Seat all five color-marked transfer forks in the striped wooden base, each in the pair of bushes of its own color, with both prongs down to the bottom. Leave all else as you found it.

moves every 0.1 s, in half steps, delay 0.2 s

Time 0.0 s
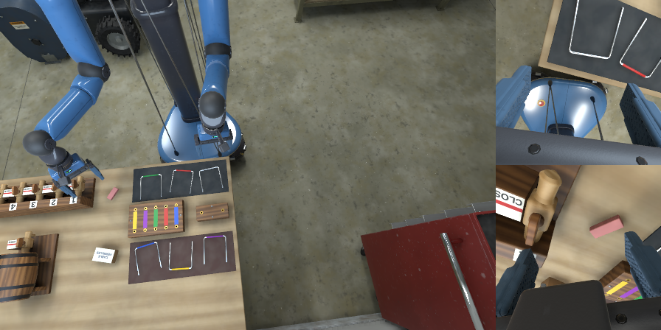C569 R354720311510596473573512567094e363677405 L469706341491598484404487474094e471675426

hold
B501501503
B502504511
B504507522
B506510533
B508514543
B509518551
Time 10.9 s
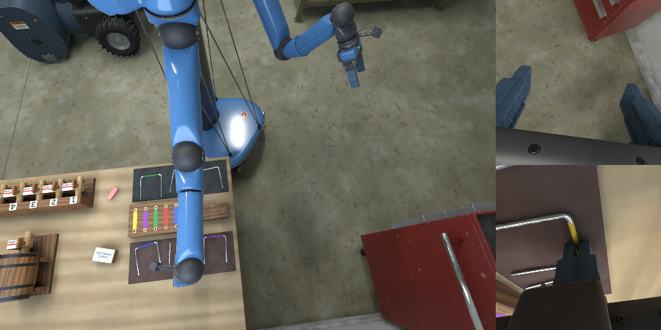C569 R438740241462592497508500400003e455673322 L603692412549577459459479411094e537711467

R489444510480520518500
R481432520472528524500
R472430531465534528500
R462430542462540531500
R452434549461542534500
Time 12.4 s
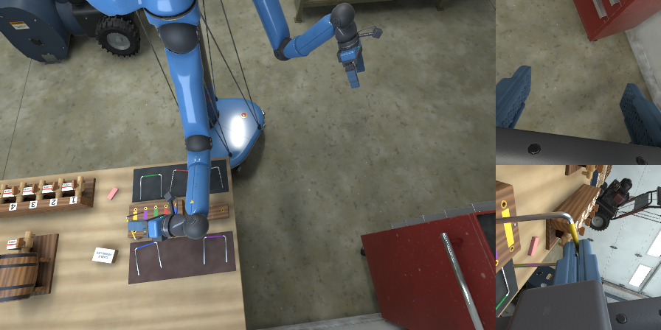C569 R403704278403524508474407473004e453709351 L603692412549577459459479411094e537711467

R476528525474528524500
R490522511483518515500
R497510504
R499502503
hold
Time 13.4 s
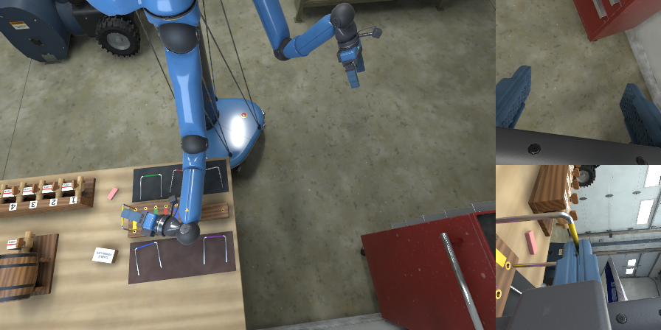C569 R396710285404510526489401498004e450708350 L603692412549577459459479411094e537711467

R501506502
R500506500
R500506500
R500506500
hold
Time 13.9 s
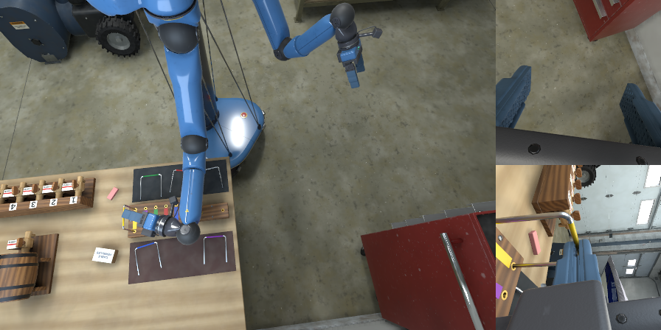C569 R396712285404510526489401498004e450708350 L603692412549577459459479411094e537711467

hold
hold
R500506500
R500514500
R500516500
R500516500
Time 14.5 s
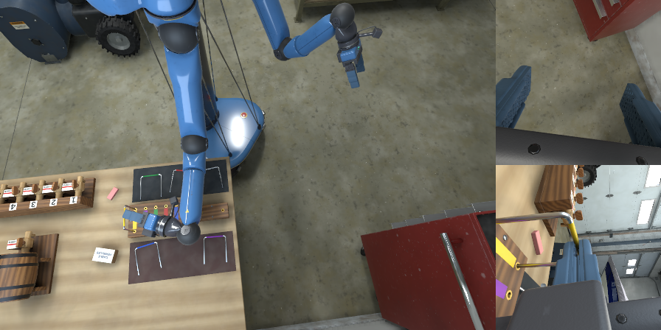C569 R396714285404510526489401498004e450708350 L603692412549577459459479411094e537711467

R500512500
R500506500
R500504500499500498500
hold
R499504498
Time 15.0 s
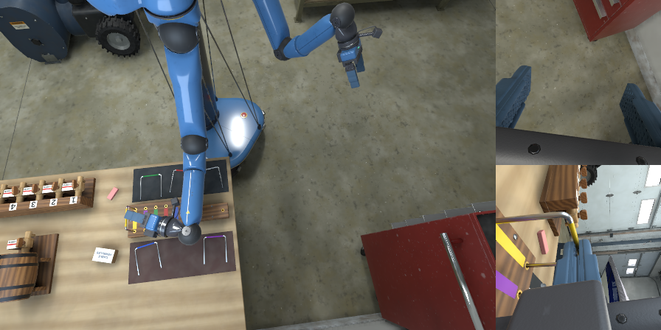C569 R396716285404510526489401498004e450708350 L603692412549577459459479411094e537711467

hold
R499504498500500500520
hold
hold
hold
hold
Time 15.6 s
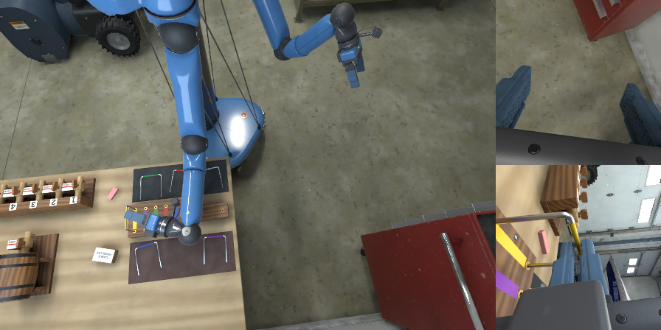C569 R396717285404510526489401498023e450708349 L603692412549577459459479411094e537711467

hold
hold
hold
hold
R515500504
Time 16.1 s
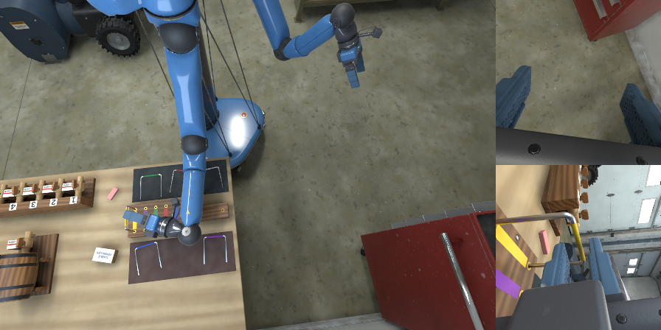C569 R396717285404510526489401498024e450708349 L603692412549577459459479411094e537711467

R531498505
R545496505
R548496508
R529498506
hold
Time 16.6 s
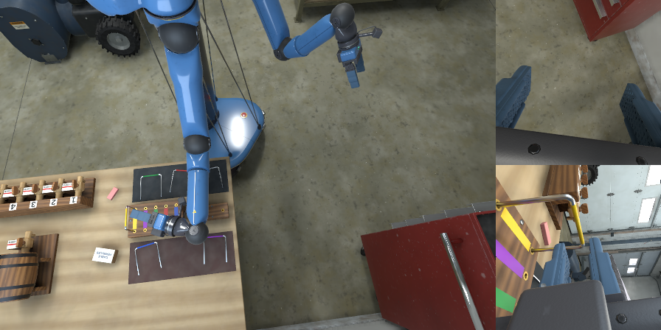C569 R405716286404510526489401498024e454709351 L603692412549577459459479411094e537711467

R500500500
hold
hold
R500492500e500494500 L500492500e500494500
R500480500e500482500 L500480500e500482500
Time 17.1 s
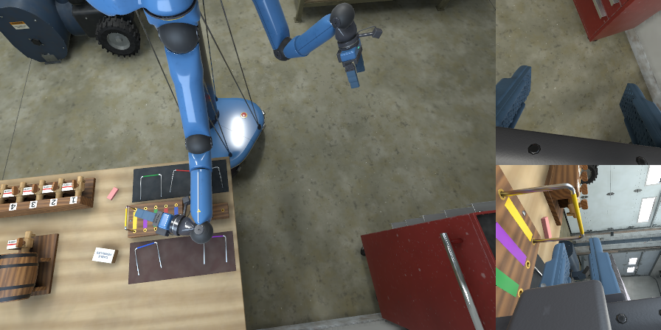C569 R406716287404510526489401498024e454709351 L603692412549577459459479411094e537711467

R500468500e500468500 L500466500e500468500
R498456501e500460500 L499456503e502460499
R498448501e500458500 L499448503e505454497
R500450500e500458500 L500450500e505454496
R500456500e500460500 L500456500e502458499
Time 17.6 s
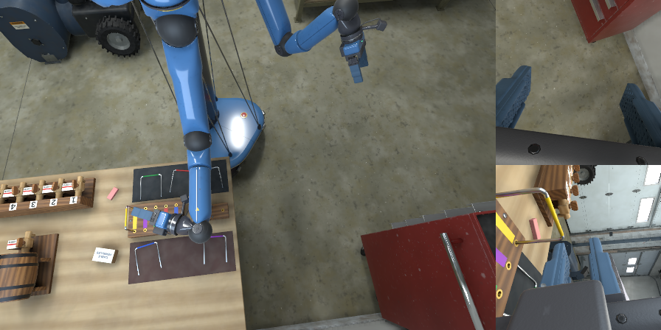C569 R406706286404510526489401499024e454700351 L603682412549577459459479411094e538702466

R500460500e500460500 L500460500e500460500
R500460500e500460500 L500460500e498460501
R500460500e500460500 L500460500e498460501
R501460502e500460500 L500460500e498460501
R499462503e500460500 L500462500e498462501
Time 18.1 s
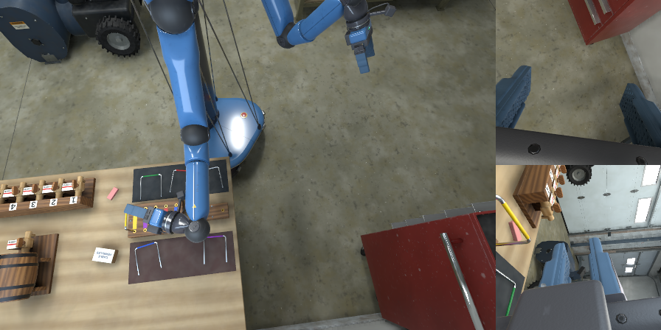C569 R406695286404510526489401498024e454689350 L603670412549577459459479411094e539690466

R498462501e500460500 L500462500e498462501
R500460500e500460500 L500460500e498460501
R500458500e500458500 L500458500e500460500
R500462500e500458500 L498462501e497462504
R500474500e500462500 L498474501e492468506
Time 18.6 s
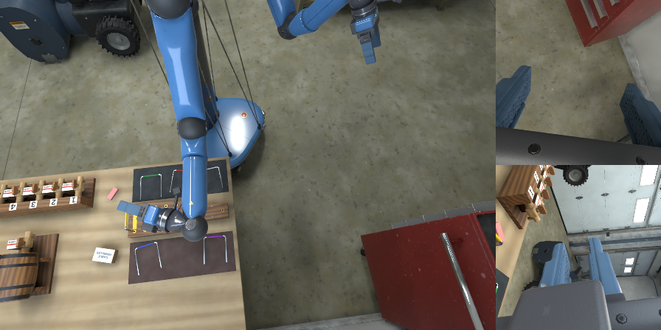C569 R406684287404510526489401498024e454678351 L603659412549577459459479411094e538679466

R500488500e500478500 L500488500e494484505
hold
hold
hold
hold
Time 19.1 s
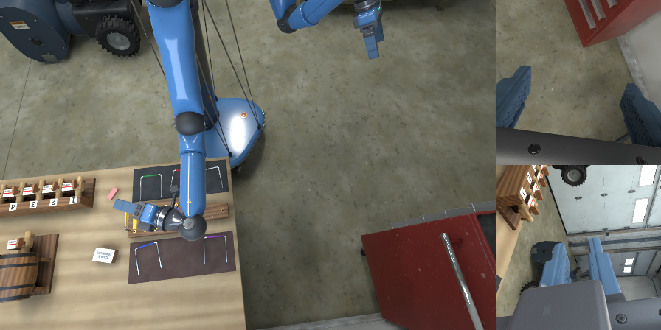C569 R406680287404510526489401498024e454673350 L603656412549577459459479411094e537675467

R520508495483498492500
R541520489464494484500
R563538483450494479500
R579556480443498474500 L501500502
R583566479442504470500
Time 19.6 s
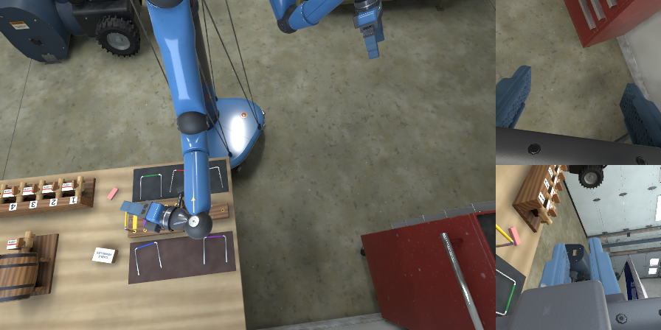C569 R414685284405525519479404521024e457673352 L603656412549577459459479411094e537675467

R579570476443508467500
R576572477446514466500
R574572478447518463500
R574574478451522461500
R576574477454526460500
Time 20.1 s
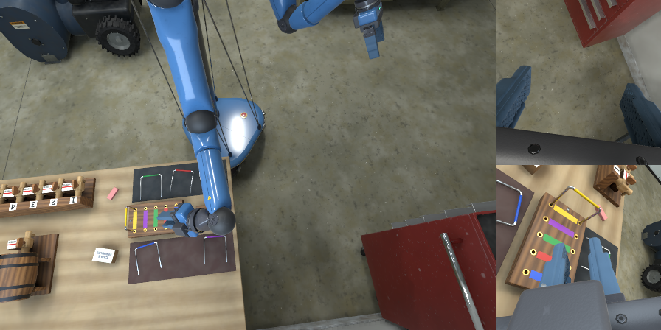C569 R436705278419558505460439568024e463673352 L603656412549577459459479411094e537675467

R576572477457532461500
R576568479461536459500
R575560480464540457500
R568550481470542459500
R556534482479534466500
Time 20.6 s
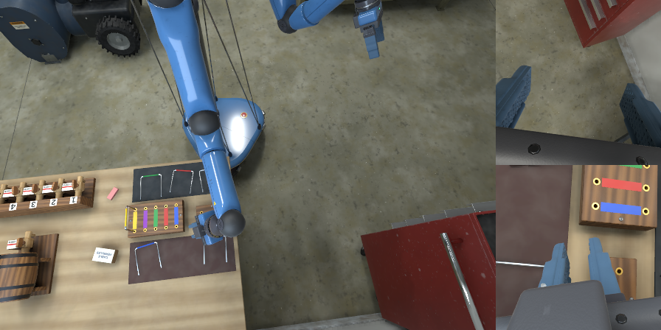C569 R458724272446584498473485595024e465670349 L603656412549577459459479411094e537675467

R541520487485524474500
R522510494491514486500
hold
R500500500499500498500
hold
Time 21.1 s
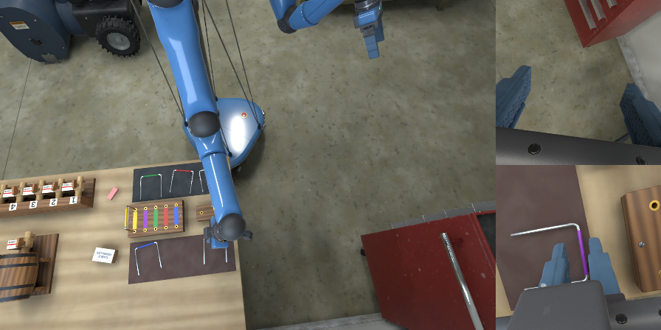C569 R467730269463593496491500600024e466669348 L603656412549577459459479411094e537675467

R497502499
R498522501
R499540503
R499542503502500499500
R500532500
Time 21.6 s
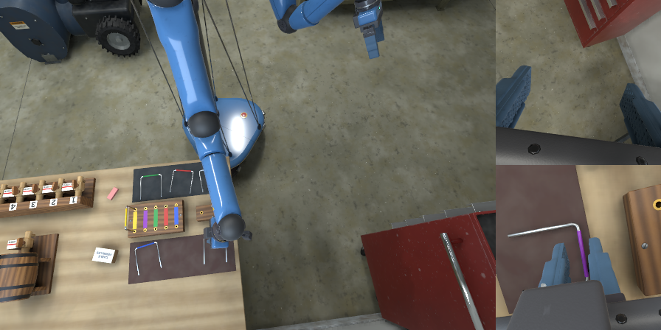C569 R467734270463593496491500600024e465669347 L603656412549577459459479411094e537675467

R499522498
R498516501
hold
hold
hold
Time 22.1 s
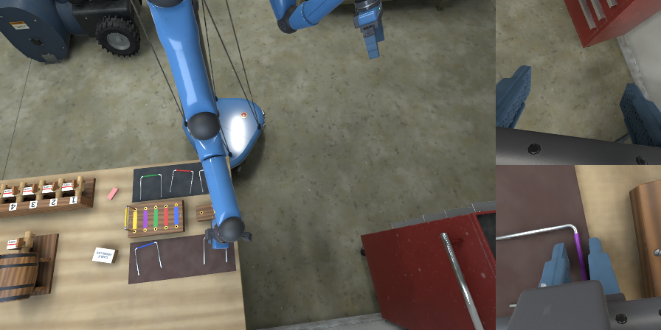C569 R467740269464593497491500600023e466667346 L603656412549577459459479411094e537675467

hold
R500502500500500500476
hold
hold
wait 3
R498502501
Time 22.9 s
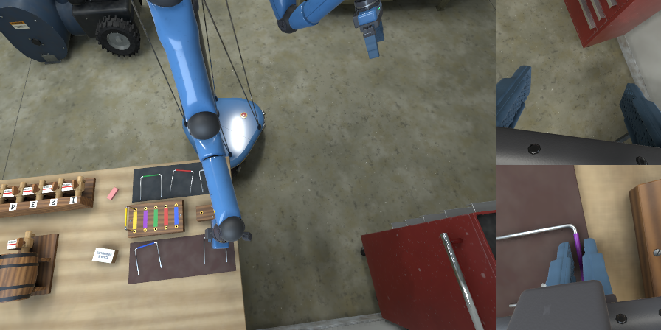C569 R467740269464593497491500600004e466667346 L603656412549577459459479411094e537675467

hold
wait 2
R495484503500492504500
R486464504501482511500
R472442507502466523500
R454430511506450535500
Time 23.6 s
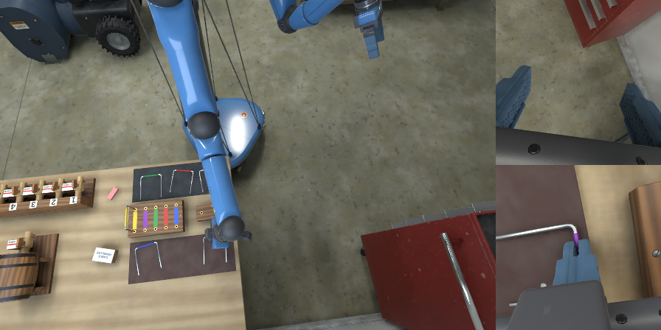C569 R466738270462592495487500599003e465670349 L603656412549577459459479411094e537675467

R443432516508446540500
R435436517512446543500
R428442516516448548500
R424448516519452551500
R421454515522454551500
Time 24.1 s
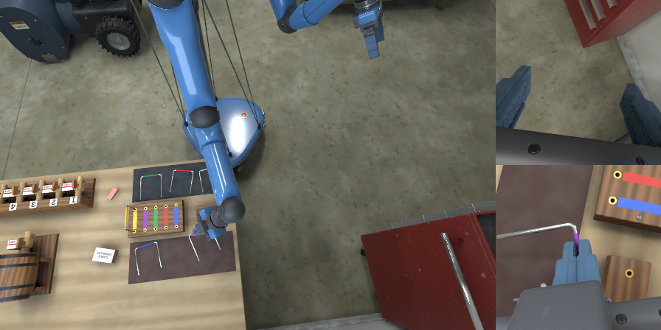C569 R452720273440577478446481582004e462680363 L603656412549577459459479411094e538675467

R419456516525456552500
R419460516527460553500
R417466517531464556500
R413474517534468557500
R412482515534470557500
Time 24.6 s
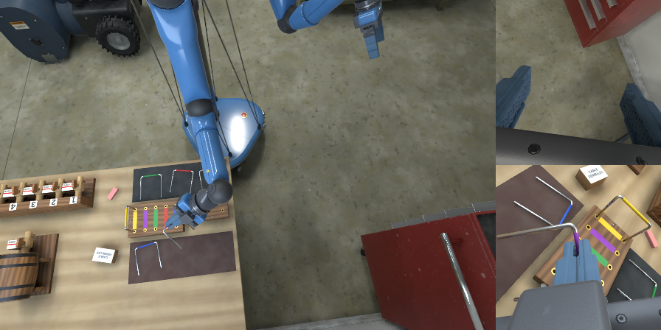C569 R430709278421549463439436546004e455686378 L603656412549577459459479411094e538675467

R422496513536474558500
R432508510536478558500
R449518504532484549500
R469522499523490535500
R487516500512494516500
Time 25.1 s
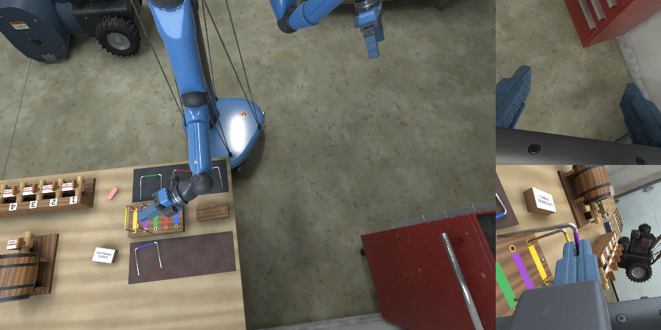C569 R409707281413518454476403506004e450689387 L603656412549577459459479411094e537675467

R496506500504498505500
R498500501500500500500
hold
hold
R500500500
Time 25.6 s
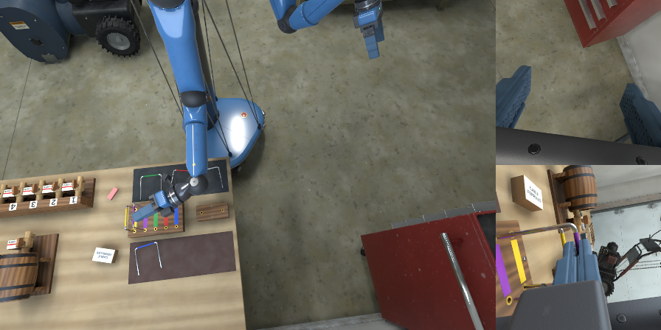C569 R406710281413512452488401497004e450689388 L603656412549577459459479411094e537675467

R503502501
R503506501
R500506500
R498506501
R498506501
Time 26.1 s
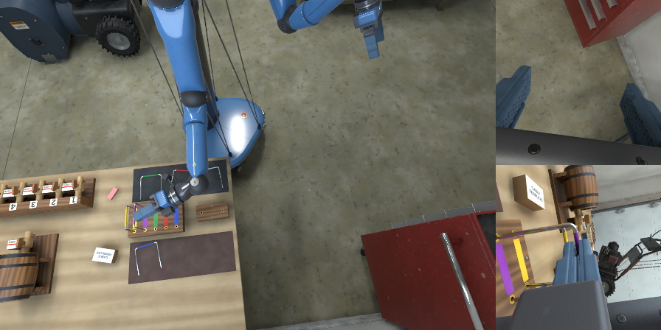C569 R406711281413512452488401498004e450689388 L603656412549577459459479411094e537675467

R500506500
R500506500
hold
hold
R500500500
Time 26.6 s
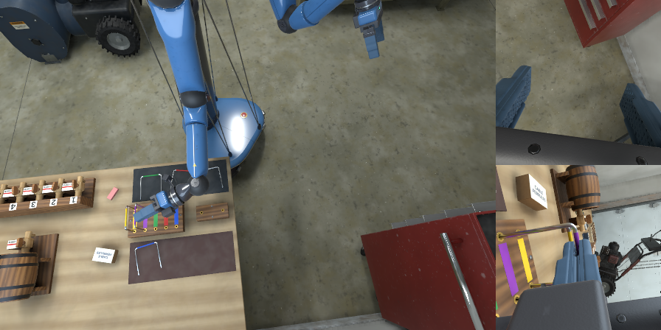C569 R406712281413512452488401498004e450689387 L603656412549577459459479411094e537675467

hold
R500500500
R500506500
R500512500
R500514500
R500514500
R500512500
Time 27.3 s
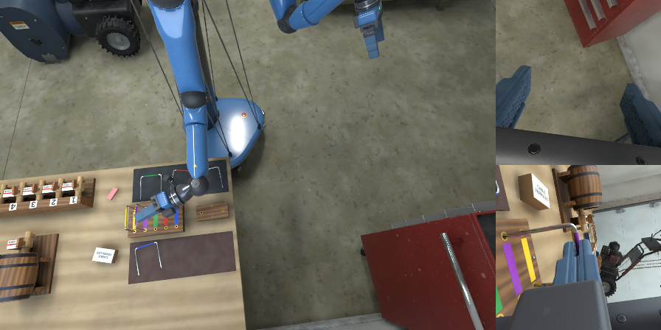C569 R406714281413512452488401498004e450689387 L603656412549577459459479411094e537675467

R500508500
hold
hold
hold
R500502500500500500520
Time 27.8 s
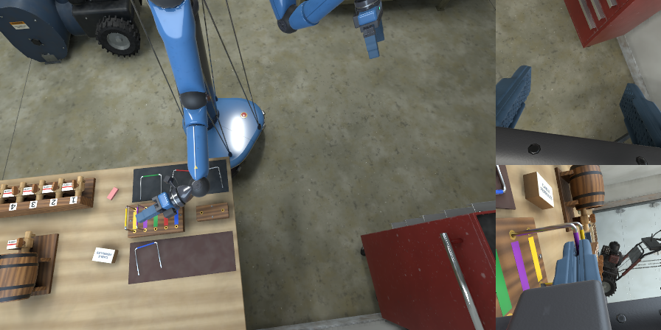C569 R406716281413512452488401498004e450689386 L603656412549577459459479411094e537675467

hold
hold
hold
hold
hold
hold
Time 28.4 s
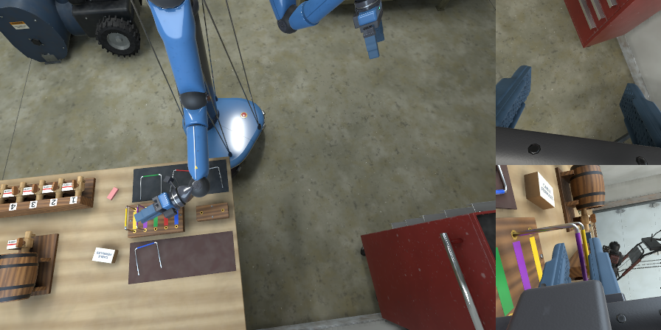C569 R406717281413512452488401498024e450689386 L603656412549577459459479411094e537675467

hold
R507490506497506495500
R513480514491512486500
R515480533481524474500
R510486553472538465500
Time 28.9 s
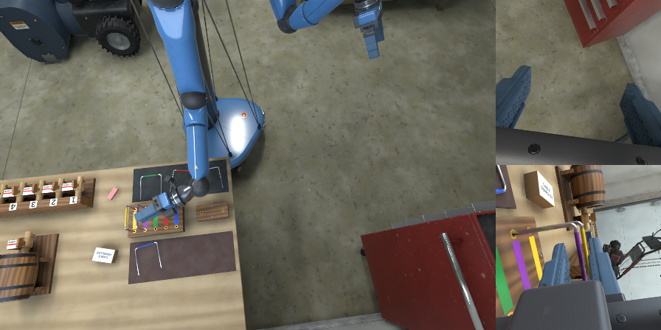C569 R407715282412513455485401500024e450689386 L603656412549577459459479411094e537675467

R500494562470542459500
R493504565469542457500
R487512566469544457500
R486516564469544457500
R484520560469544457500
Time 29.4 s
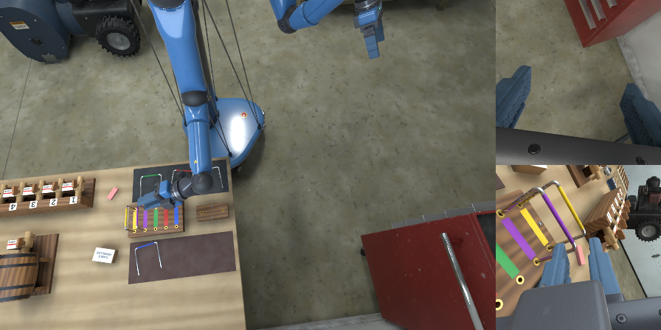C569 R408714297409537480458416535024e450689389 L603656412549577459459479411094e537675467

R483522561469544457500
R482522560469544457500
R484524559469544457500
R483528557469542457500
R482530555469542457500
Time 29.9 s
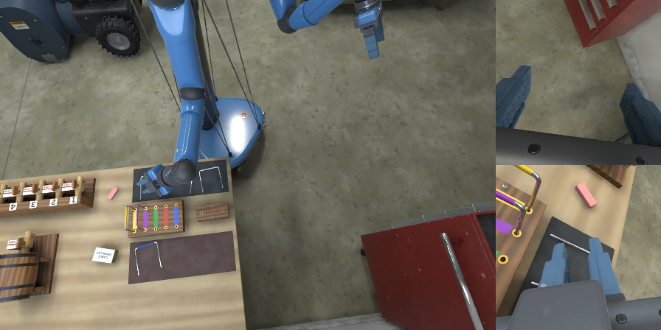C569 R404719314427568498454453575024e448690395 L603656412549577459459479411094e537675467

R483530548469542457500
R486530540470540459500
R490528527476534467500
R494522516483524477500
R498512505490512489500
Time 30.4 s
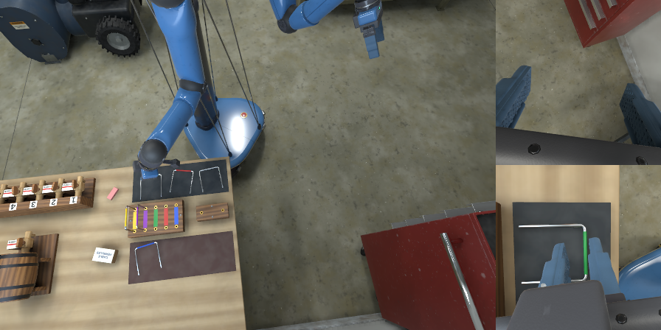C569 R400728327459591497478494597024e448690403 L603656412549577459459479411094e537675467

hold
R500500500
hold
R498502501
R499520503502500499500
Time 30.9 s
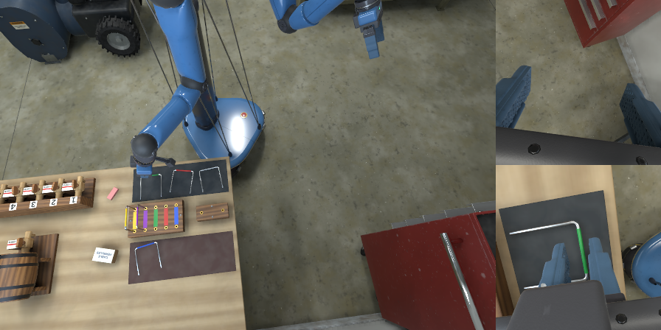C569 R399730328465594494485501599024e448690404 L603656412549577459459479411094e537675467

R499538503
R498540501
R498534501
R500524500
R500514500
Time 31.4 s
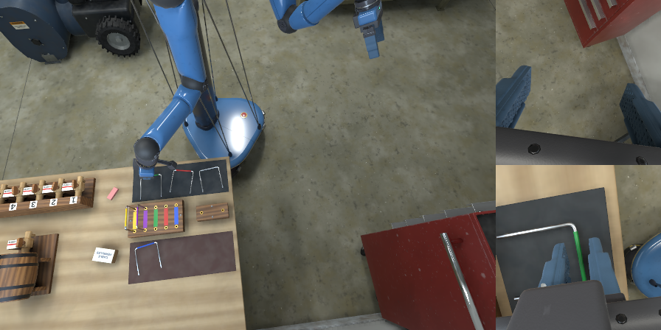C569 R399738328466594495486500599024e449690405 L603656412549577459459479411094e537675467

R500506500
hold
hold
R500504500502500499476
hold
R500504500500500500500
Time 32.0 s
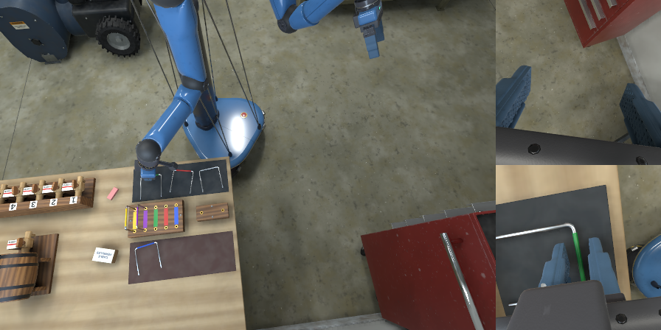C569 R399740328466594495486500599023e449690405 L603656412549577459459479411094e537675467

hold
hold
hold
hold
hold
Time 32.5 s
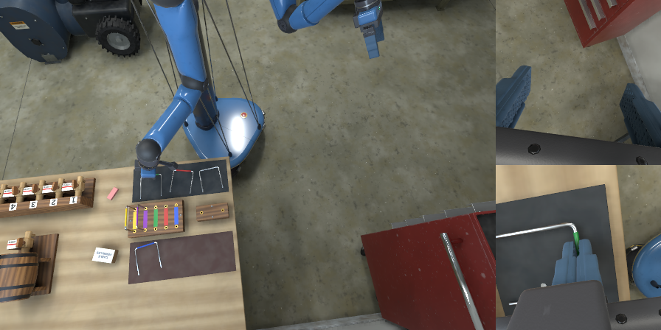C569 R399740328466594495486500599003e449690405 L603656412549577459459479411094e537675467

hold
hold
R499486498504494505500
R500464496509484514500
R507442488516470525500
R514428478523458535500
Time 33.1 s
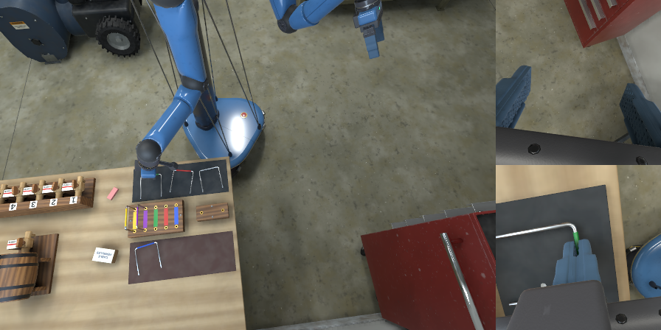C569 R399738328463593496482497598003e449691405 L603656412549577459459479411094e538675467

R518424467528454540500
R523430460528454540500
R526438452530454539500
R527444445530454541500
R530450442529456544500
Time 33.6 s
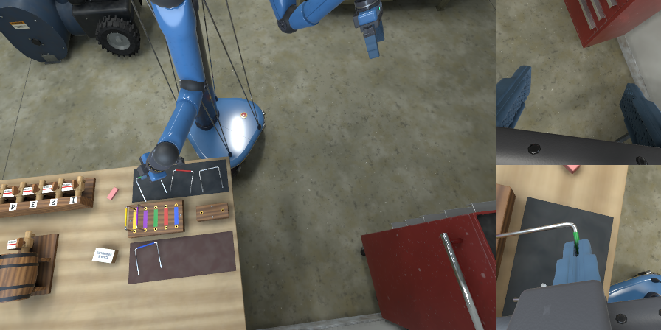C569 R404719320435576495452464580003e448690400 L603656412549577459459479411094e537675467

R533454438529456544500
R533460434529458544500
R531468430529458542500
R531476426529460544500
R526486424530462545500
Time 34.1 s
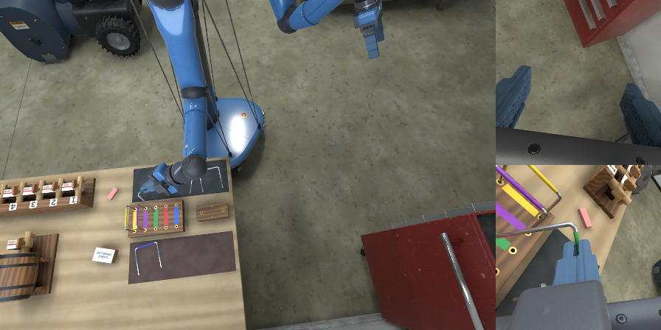C569 R412706302414547482449424541003e451689391 L603656412549577459459479411094e537675467

R516504431529462546500
R505518440526464545500
R495526462522472536500
R488526484515480526500
R488516497506488513500
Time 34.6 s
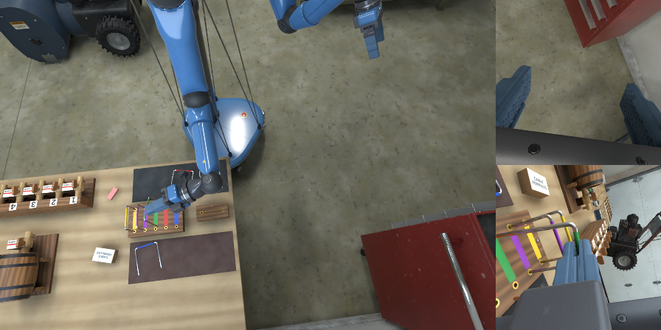C569 R417706284410517460480402503003e452688385 L603656412549577459459479411094e537675467

R494506501502496504500
hold
hold
R501502502
R503506501
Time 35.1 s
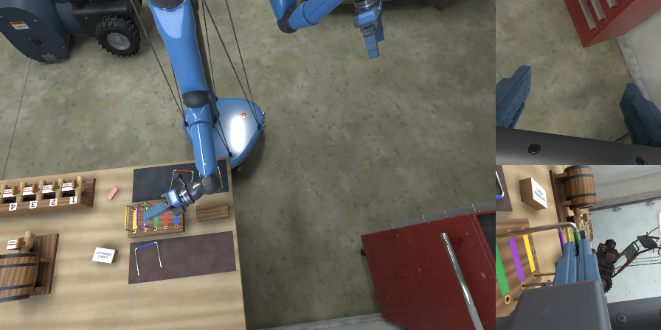C569 R415709283412511454489401497004e452689387 L603656412549577459459479411094e537675467

R501508502
R500506500
R500506500
R500506500
R500508500
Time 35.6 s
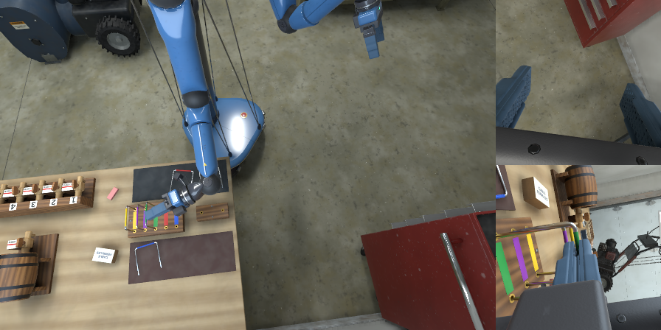C569 R416711283412511454489401497004e452689387 L603656412549577459459479411094e537675467

R500506500
R500504500
hold
hold
hold
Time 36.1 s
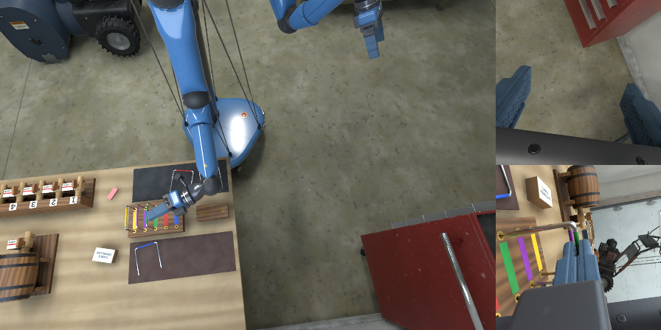C569 R416713283412511454489401497004e452689386 L603656412549577459459479411094e537675467

R498506501
R498512501
R500514500
R500514500
R500512500
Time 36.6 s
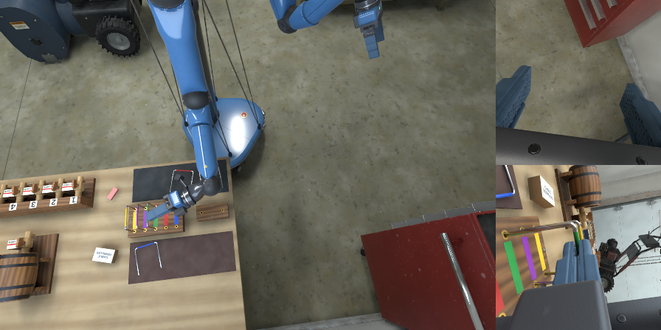C569 R416715283412511454489401498004e452688386 L603656412549577459459479411094e537675467

R500508500
hold
hold
R500504500
hold
